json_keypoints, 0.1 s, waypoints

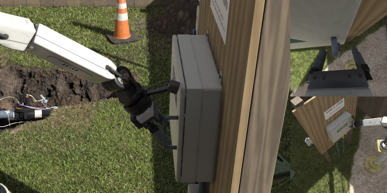R 510 -218 1145, 45 -43 -78, -70 -72 0, 68. Camera -238 -868 1822, 62 60 -50, 70 -72 1
{"arm": {"points": [456.8, -166.1, 1239.6, 540.9, -186.6, 1145.5, 479.6, -249.5, 1145.4]}}

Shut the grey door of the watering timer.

{"arm": {"points": [417.0, -126.7, 1270.5, 501.0, -146.9, 1176.3, 440.0, -210.0, 1176.3]}}
